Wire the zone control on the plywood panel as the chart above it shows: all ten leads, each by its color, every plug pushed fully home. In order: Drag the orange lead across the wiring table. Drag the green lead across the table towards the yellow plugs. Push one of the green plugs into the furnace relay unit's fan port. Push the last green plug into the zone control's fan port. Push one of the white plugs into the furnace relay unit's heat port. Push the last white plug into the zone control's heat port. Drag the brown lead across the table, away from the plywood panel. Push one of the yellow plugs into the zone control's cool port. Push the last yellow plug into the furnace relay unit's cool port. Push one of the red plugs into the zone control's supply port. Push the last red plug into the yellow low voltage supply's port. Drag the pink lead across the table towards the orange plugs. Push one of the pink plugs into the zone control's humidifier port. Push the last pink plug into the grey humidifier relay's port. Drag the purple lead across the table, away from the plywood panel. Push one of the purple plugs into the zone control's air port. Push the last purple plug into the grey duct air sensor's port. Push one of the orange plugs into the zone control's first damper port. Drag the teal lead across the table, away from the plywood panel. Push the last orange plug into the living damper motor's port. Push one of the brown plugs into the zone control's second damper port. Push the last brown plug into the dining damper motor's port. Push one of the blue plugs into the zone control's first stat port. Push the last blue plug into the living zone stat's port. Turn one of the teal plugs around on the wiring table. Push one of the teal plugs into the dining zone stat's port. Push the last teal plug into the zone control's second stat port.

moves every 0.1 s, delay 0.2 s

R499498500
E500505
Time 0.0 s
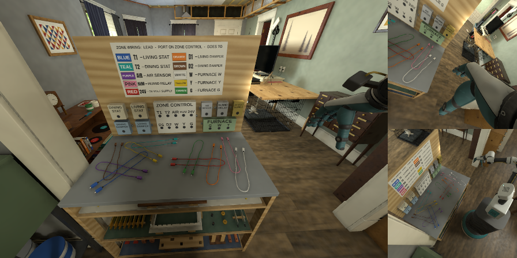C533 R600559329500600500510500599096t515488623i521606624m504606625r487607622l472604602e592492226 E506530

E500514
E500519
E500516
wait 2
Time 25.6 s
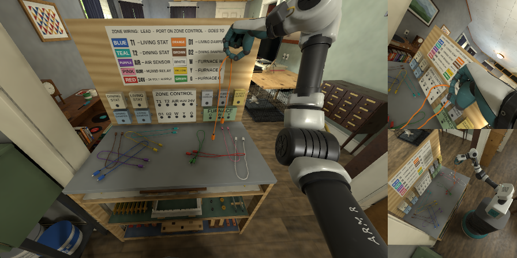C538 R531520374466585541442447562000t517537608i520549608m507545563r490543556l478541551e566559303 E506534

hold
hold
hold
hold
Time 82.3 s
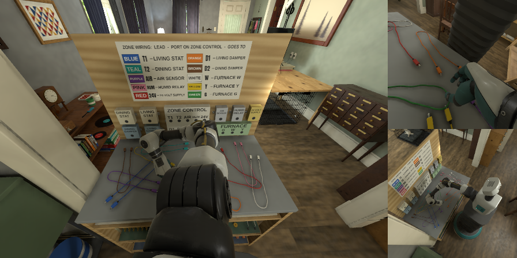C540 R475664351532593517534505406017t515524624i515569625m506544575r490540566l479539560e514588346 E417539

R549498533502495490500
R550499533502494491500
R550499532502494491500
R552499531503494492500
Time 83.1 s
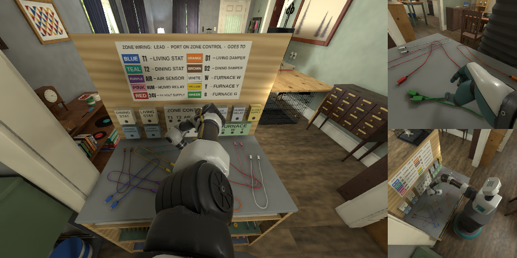C540 R514665378550582528548500412017t515524624i515569625m506544575r490540566l479539560e517573350 E417539

R526499510501497497500
R514498505
R506497500501499499500
hold
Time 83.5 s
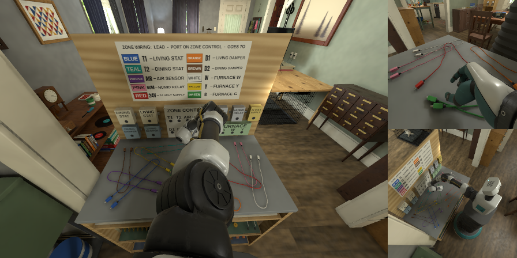C540 R528666385552579532553500415017t515524624i515569625m506544575r490540566l479539560e518572350 E417539

hold
hold
hold
hold
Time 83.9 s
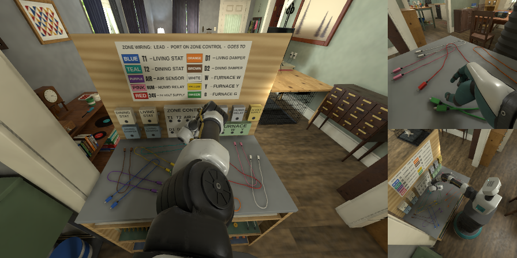C540 R530667386552579533554500416017t515524624i515569625m506544575r490540566l479539560e518572350 E417539

hold
R499495498
hold
R499495497
R500496497
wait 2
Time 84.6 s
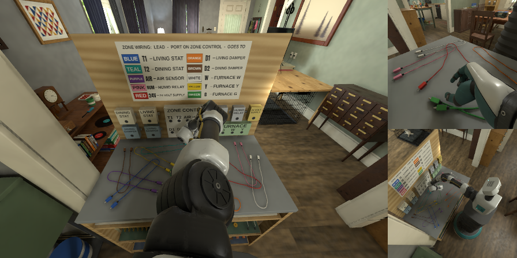C540 R529666385552579533554500416017t515524624i515569625m506544575r490540566l479539560e518571350 E417539

R497494499501499498500
R495492501502499497500
R493493502503498495500
R493495503503497494500
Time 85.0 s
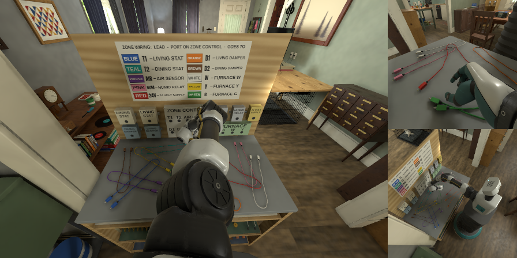C540 R529666386553578534554500416017t515524624i515569625m506544575r490540566l479539560e518571350 E417539

R491497504504497493500
R490497506504497493500
R492499509503499495500
R496501512502501498500
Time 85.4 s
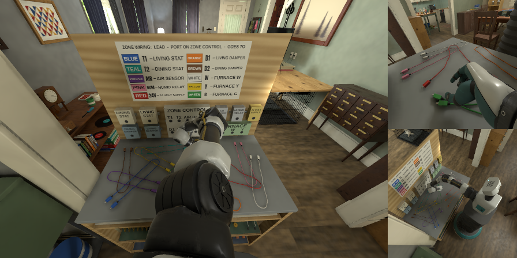C540 R526665388557572539557499418017t515524624i515569625m506544575r490540566l479539560e519577348 E417539

R501502512501503500500
R503501509500503502500
R503500505
R501499501500501501500
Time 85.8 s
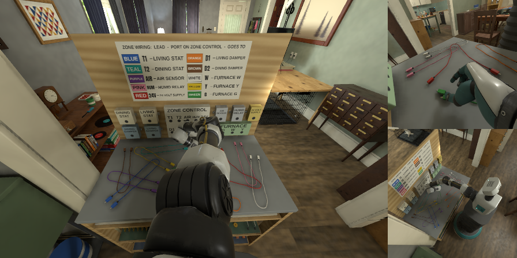C540 R525666393560570539555499416017t515524624i515569625m506544575r490540566l479539560e517586346 E417539

hold
R499497498
hold
hold
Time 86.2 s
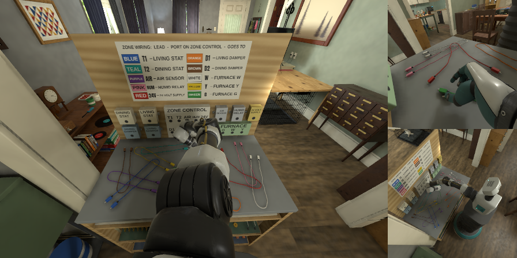C540 R526666394559571538554500416017t515524624i515569625m506544575r490540566l479539560e516587346 E417539

R505500501
R511503504
R516506505
R516506505
R516506505501501499500
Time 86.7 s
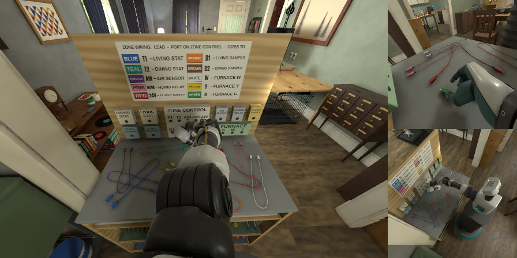C540 R528667395560571538554500416017t515524624i515569625m506544575r490540566l479539560e516588346 E417539

R514506505
R510508504
R506510502
R502510500
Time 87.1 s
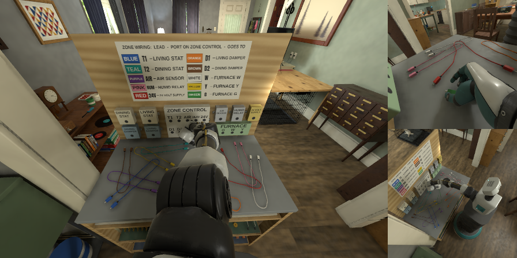C540 R534671398560570537553500415017t515524624i515569625m506544575r490540566l479539560e515591344 E417539

R500508497
R497504496
R495501494
R494500493
